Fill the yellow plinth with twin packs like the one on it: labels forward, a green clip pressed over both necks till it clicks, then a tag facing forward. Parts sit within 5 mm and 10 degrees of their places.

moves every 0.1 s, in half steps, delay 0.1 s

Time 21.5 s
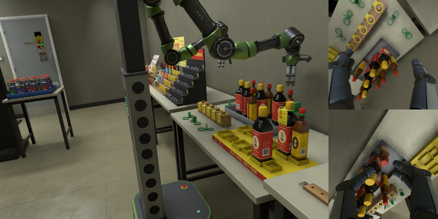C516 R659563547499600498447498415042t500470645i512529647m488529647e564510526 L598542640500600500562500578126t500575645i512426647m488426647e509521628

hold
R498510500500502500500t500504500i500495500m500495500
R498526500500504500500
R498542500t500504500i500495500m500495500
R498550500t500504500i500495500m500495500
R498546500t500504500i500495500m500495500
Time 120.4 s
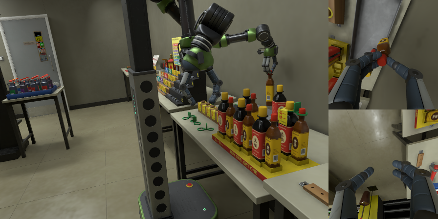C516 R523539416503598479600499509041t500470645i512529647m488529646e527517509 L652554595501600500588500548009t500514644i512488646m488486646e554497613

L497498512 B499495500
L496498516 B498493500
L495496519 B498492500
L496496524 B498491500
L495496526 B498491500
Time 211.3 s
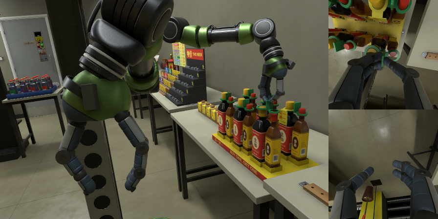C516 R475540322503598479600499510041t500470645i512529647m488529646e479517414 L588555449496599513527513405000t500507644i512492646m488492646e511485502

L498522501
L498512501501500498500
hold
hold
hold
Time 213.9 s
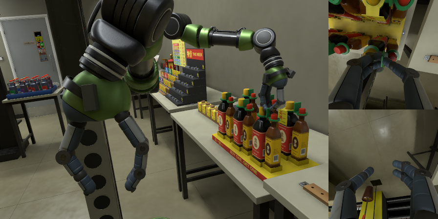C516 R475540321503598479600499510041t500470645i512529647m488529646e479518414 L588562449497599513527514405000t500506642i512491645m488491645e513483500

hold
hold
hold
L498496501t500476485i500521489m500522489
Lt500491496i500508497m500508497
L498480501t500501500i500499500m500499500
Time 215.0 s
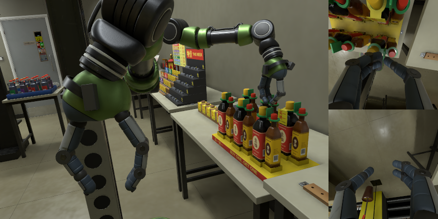C516 R475540321503598479600499510041t500470645i512529647m488529646e479517414 L588554449498600509527510404003t500509643i512488645m488489645e509488503

L497458505486500496500t500505502i500498501m500498501
hold
hold
Lm500499500
hold
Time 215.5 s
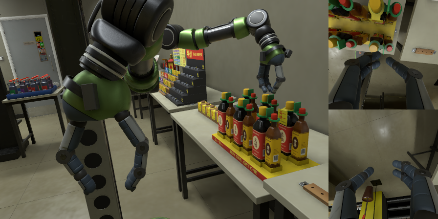C516 R475539322503598479600499510041t500470645i512529647m488529646e479517414 L588545450500600500527500404011t500514645i512486646m488487646e507492507

hold
Lt500504501i500496501m500497501
Lt500518506i500482505m500483505
Lt500535506i500461505m500464505
Lt500547501i500451500m500449500
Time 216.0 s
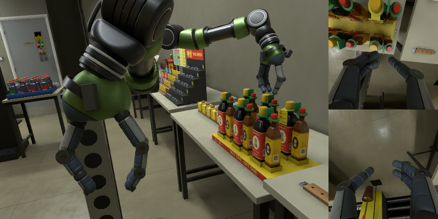C516 R475539322503598479600499510041t500470645i512529647m488529646e479517414 L588545450500600500527501404032t500525649i512476650m488476650e507492507

Lt500543495i500458495m500458496
Lt500528494i500474494m500473494
hold
hold
hold
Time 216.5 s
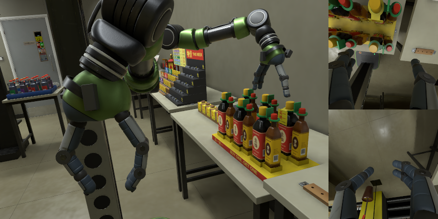C516 R475540322503598479600499510041t500470645i512529647m488529646e479517414 L588545449500600501527501404126t500574646i512427647m488427647e507492507

L498500508499512498500t500492500i500509500m500508500
L498502514497526497500t500488500i500513500m500512500
L501508527498550493500t500489500i500512500m500512500
L504512538498572491500t500490500i500511500m500511500
L508516550499592487500t500489500i500512500m500511500
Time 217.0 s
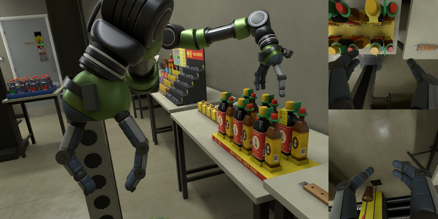C516 R475540322503598479600499510041t500470645i512529647m488529646e479517414 L588546452502600499511499401106t500563646i512440647m488439647e507492508

L509516554500604485500t500489500i500512500m500512500
L508518558502610484500t500490500i500512500m500511500
L508516558505612483500t500489498i500512494m500512495
L506518557506612483500t500489494i500512489m500512490
L506516557509612482500t500488489i500507491m500510489
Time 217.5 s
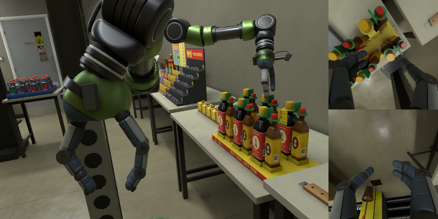C516 R475540322503598479600499510041t500470645i512529647m488529646e479517414 L591550462511599496443503418070t500546645i512459644m488458644e514486511

L506518557511610482500t500495493i500503493m500504493
L506518557513610481500t500496493i500502495m500503495
L506518557517610482500t500498499i500502499m500501499
L506518557519610482500t500487496i500509498m500509497
L506518557521610485500t500496499i500503499m500502499
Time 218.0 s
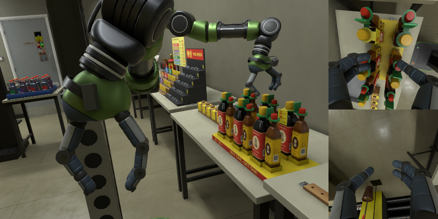C516 R475540322503598479600499510041t500470645i512529647m488529646e479517414 L594554474520598492404518480053t500536635i512466634m488466634e520480511

L504520557522610487500t500490496i500507497m500507498
L499518560525610490500t500502500i500498500m500498500
L492516562527610493500t500505498i500496500m500496500
L481512565526610494500t500507499
L471504571528610497500
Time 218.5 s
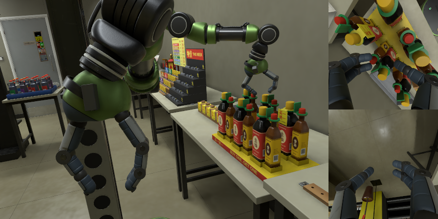C516 R475540322503598479600499510041t500470645i512529647m488529646e479517414 L596558485522597490419524554046t500532632i512469633m488469633e519481511

L456498580527610499500
L444490589527610499500i500499500
L434484596527610501500
L426480601526610503500
L421478605524612504500
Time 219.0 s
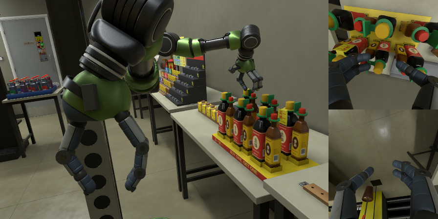C516 R475540322503598479600499510041t500470645i512529647m488529646e479517414 L587557502517598492480511597051t500535631i512467633m488467633e502499517

L418480607524612504500
L415482610521612506500
L413486612521612506500
L413490612519612505500
L415494612517610505500
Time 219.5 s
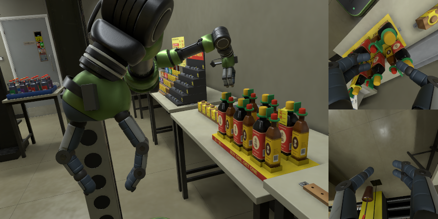C516 R475540322503598479600499510041t500470645i512529647m488529646e479517414 L572554523509600496554498584051t500535631i512467633m488467633e478514530

L421498605515604504500
L430500595514592504500
L446500573510572503500
L462500552506550502500
L478500529504530501500
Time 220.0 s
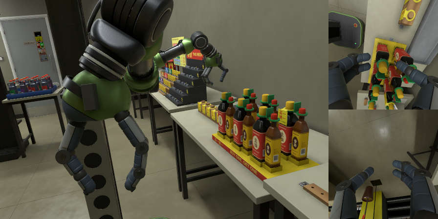C516 R475539322503598479600499510041t500470645i512529647m488529646e479517414 L559553543506600501594494535051t500535631i512467633m488467633e456518537

hold
hold
hold
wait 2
B501504500
B503512500
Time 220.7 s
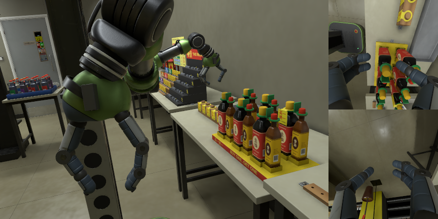C516 R475540322503598479600499510041t500470645i512529647m488529646e479517414 L557554545505600501597494526051t500535631i512467633m488467633e453519538

B506522500
B508531500
B510539501
B512547501
B514554500
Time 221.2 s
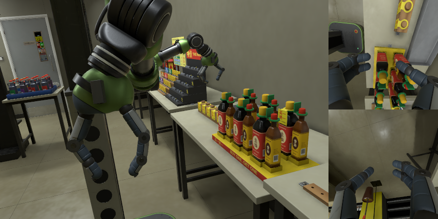C516 R475540334503598479600499510041t500470645i512529647m488529646e479517427 L557553557505600502596494526051t500535631i512467633m488467633e453519550

B516559500
B517563500
B518566501
B518569501
B518571501
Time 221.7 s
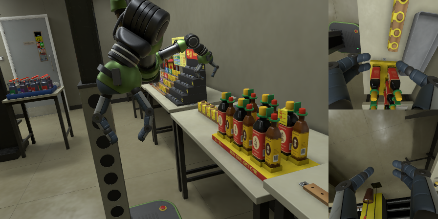C516 R475540366503598479600499510041t500470645i512529647m488529646e479517458 L557553589505600501596494526051t500535631i512467633m488467633e453519582

B518571500
B519570500
B518567501
B517564501
B515559501
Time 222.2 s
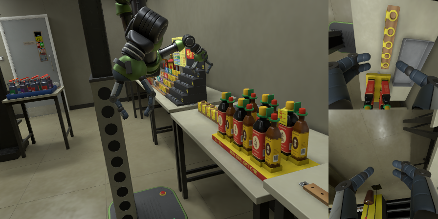C516 R475539404503598479599499510041t500470645i512529647m488529646e479517496 L556554628505600501596494526051t500535631i512467633m488467633e453519619

B514553500
B512546500
B510538500
B508530500
B506522500
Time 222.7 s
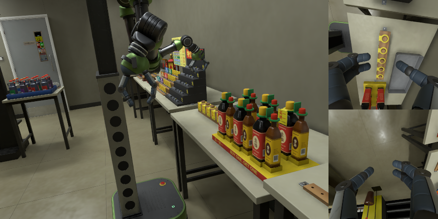C516 R475539431503598479599499510041t500470645i512529647m488529646e478517523 L556554655505600501596495526051t500535631i512467633m488467633e452519646

B504513500
hold
hold
hold
hold
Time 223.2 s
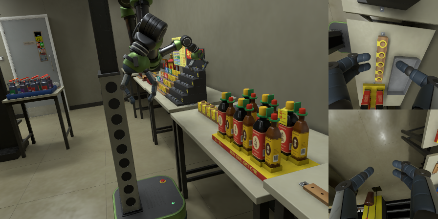C516 R475539438503598479599499510041t500470645i512529647m488529646e479517530 L556554662505600501596495526051t500535631i512467633m488467633e452519653

hold
hold
hold
R498504501 L498504501
R498516499e500516500 L498514499e500516500
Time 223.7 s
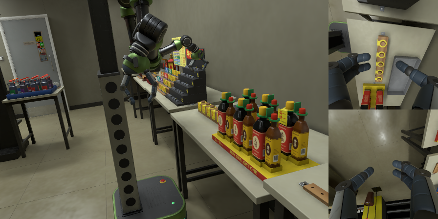C516 R475539437503598479599499510041t500470645i512529647m488529646e479517529 L556554661505600501596494526051t500535631i512467633m488467633e452519653

R498530499e500530500 L498528499e500532500
R498546501e500546500 L498546499e500546500
R498558501e499554502 L498558501e498552499
R498564501e499556504 L498566501e498556499
R498562501e499558502 L498564501e498556499
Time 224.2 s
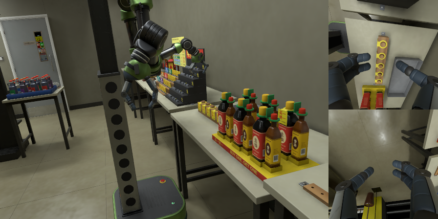C516 R475546437503598479599499510041t500470645i512529647m488529646e479523530 L556560661505600501596494526051t500535631i512467633m488467633e452524653

R498558501e500556500 L498558501e500556500
R498556501e500556500 L498556501e500556500
R498556501e500556500 L498556501e500556500
R498556501e500556500 L498556501e500556500
R498552501e500556500 L498554501e500556500
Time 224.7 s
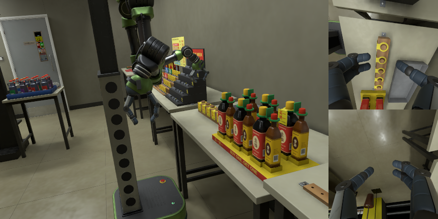C516 R475558437503598479599499510041t500470645i512529647m488529646e479534530 L556572661505600501596494526051t500535631i512467633m488467633e452536653

R498550501e501556498 L498552501e500556500
R498552501e500556500 L498554501e500556500
R498554501e500556500 L498556501e500556500
R498554501e500556500 L498554501e500556500
R498554501e500556500 L498554501e500556500
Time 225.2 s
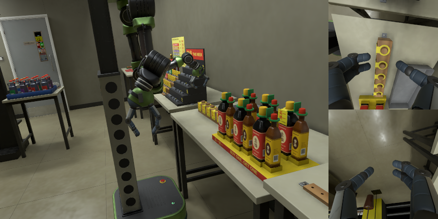C516 R475569437503598479599499510041t500470645i512529647m488529646e479546530 L556583661505600501596494526051t500535631i512467633m488467633e452547653

R498552501e501556498 L498552501e500556500
R498544501e501556496 L498544501e502556501
R498532501e502546494 L498532501e504546501
hold
hold
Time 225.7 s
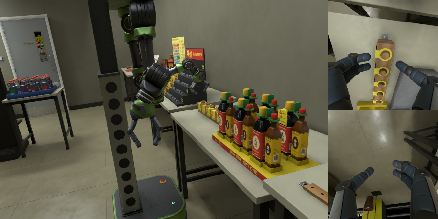C516 R475579437503598479599499510041t500470645i512529647m488529646e479556530 L556593661505600501596494526051t500535631i512467633m488467633e452558653

hold
hold
L502512492
L507522483500502500500
L511530476499502502500
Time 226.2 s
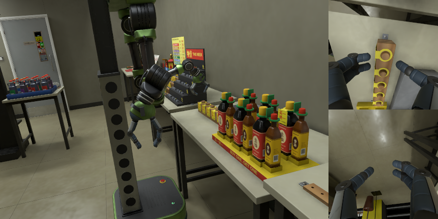C516 R475580437503598479599499510041t500470645i512529647m488529646e479558529 L556595661505600501596495526051t500535631i512467633m488467633e452559653

L511532474
L507524481
hold
hold
L498500499
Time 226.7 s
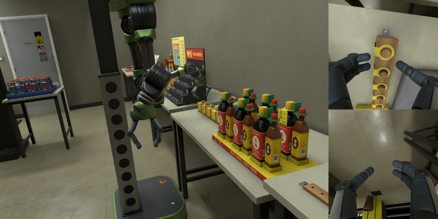C516 R475580437503598479599499510041t500470645i512529647m488529646e479558529 L558600656504600501597496525051t500535631i512467633m488467633e453559653

hold
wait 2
L498514506500502500500
L498530508
L498546508
L497552505
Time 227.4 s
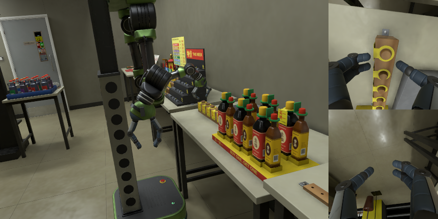C516 R475580437503598479599499510041t500470645i512529647m488529646e479558529 L558602657504600501597496525051t500535631i512467633m488467633e453559653

L497546503
L497536503
L498522501
hold
hold
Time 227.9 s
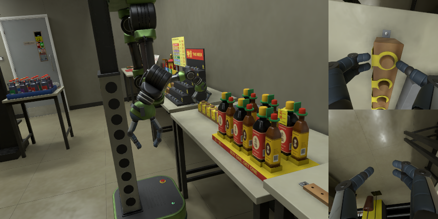C516 R475580437503598479599499510041t500470645i512529647m488529646e479558529 L558610657504600501597496525051t500535631i512467633m488467633e452559653

hold
hold
hold
L500500500
hold
L500502500
Lt500500501
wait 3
L498504501
hold
hold
Lt500497498i500504498m500504498
Lt500496498i500505498
Lt500496498m500504498
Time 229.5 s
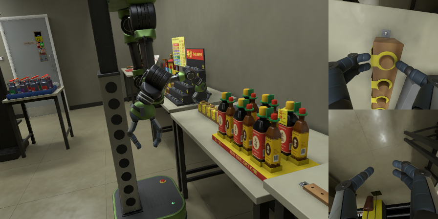C516 R475580437503598479599499510041t500470645i512529647m488529646e479558529 L558610657505600501597495525049t500534631i512467632m488467632e452559653

Lt500501500i500499500m500504499
Lt500499499i500502499m500502499
L498502501t500497499i500503499m500503499
hold
Lt500496498i500503499
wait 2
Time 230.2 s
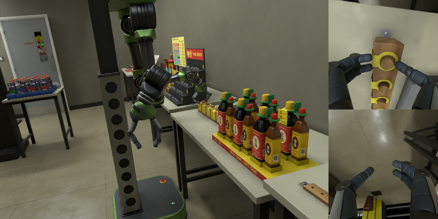C516 R475580437503598479599499510041t500470645i512529647m488529646e479558529 L558611657504600501597495525044t500532630i512471630m488471630e452559653

L498500501t500496499
L498496501
L498490501
L498480501
L498474499
L498470499
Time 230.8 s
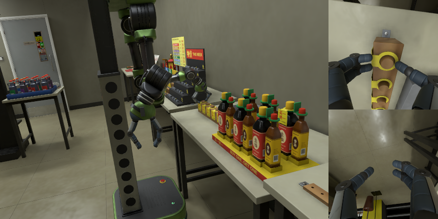C516 R475580437503598479599499510041t500470645i512529647m488529646e479558529 L558610657504600501597496525044t500532629i512471630m488471630e452559653

L497468497
L495466495
L492466485
L489462472
L488456445499500502500
